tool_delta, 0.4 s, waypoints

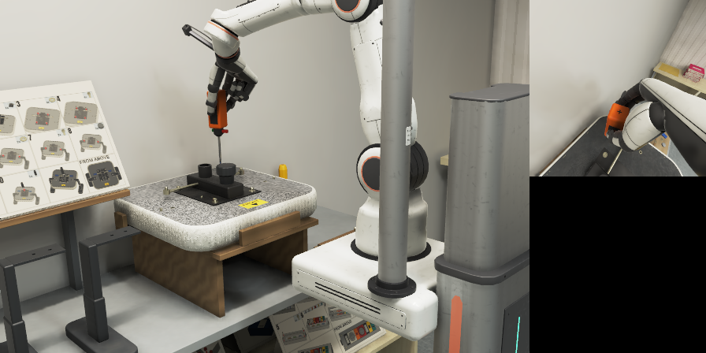R -144 284 1758, -35 91 21, 49 -2 87, 35, tips 21 37 176, 33 94 178, 9 95 177, -14 61 79, -31 60 72. Base. Camera 748, -1 27 96, 100 3 0

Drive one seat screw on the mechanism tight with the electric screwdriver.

R495470514502499497485t504539486i498479494m499482493r500500500l501500500 B500500500
